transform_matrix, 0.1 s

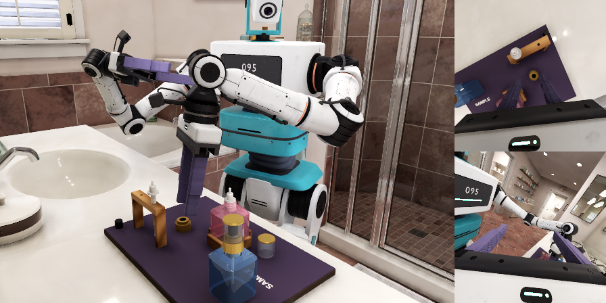R 389 -62 1193, -17 98 -7, 93 18 32, 128. L 589 115 972, 15 -9 -98, -58 -81 -1, 50. Base. Camera 1109 541 1295, -80 -51 -31, -54 84 1
right matrix: -0.326 0.930 -0.168 0.389 0.012 0.181 0.983 -0.062 0.945 0.319 -0.070 1.193; gripper: 0.128
left matrix: 0.799 -0.584 0.146 0.589 -0.577 -0.812 -0.093 0.115 0.173 -0.010 -0.985 0.972; gripper: 0.050
base: 0.000 0.000 0.000

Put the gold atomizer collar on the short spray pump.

right matrix: -0.326 0.930 -0.168 0.389 0.011 0.182 0.983 -0.062 0.945 0.319 -0.070 1.193
left matrix: 0.795 -0.606 0.040 0.590 -0.605 -0.796 -0.031 0.105 0.050 0.001 -0.999 0.954
